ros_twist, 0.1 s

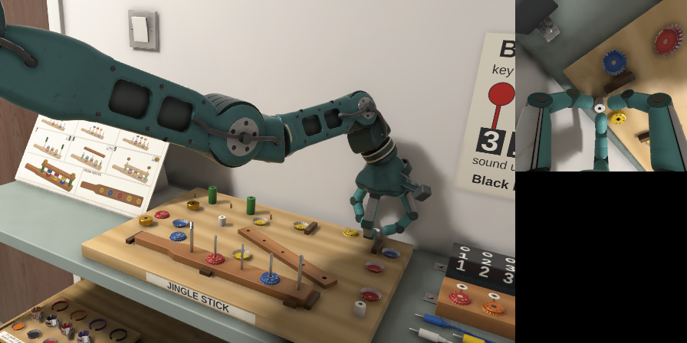R 648 -284 35, 0 0 -100, -48 88 0, 23, tips 0 -21 135, 16 9 135, -17 10 135. Base. Camera -133 -460 414, 82 46 -33, 50 -86 5

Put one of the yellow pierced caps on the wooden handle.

twist: {linear: {x: 0.002, y: 0.001, z: -0.011}, angular: {x: 0.00, y: 0.00, z: 0.00}}
gripper: {position: 0.026}
thumb: {thumb_x: 0.000, thumb_y: 0.000, thumb_z: 0.000}
index: {index_x: 0.000, index_y: 0.000, index_z: 0.000}
middle: {middle_x: 0.000, middle_y: 0.000, middle_z: 0.000}
cmd_vel: {linear: {x: 0.000, y: 0.000}, angular: {z: 0.00}}
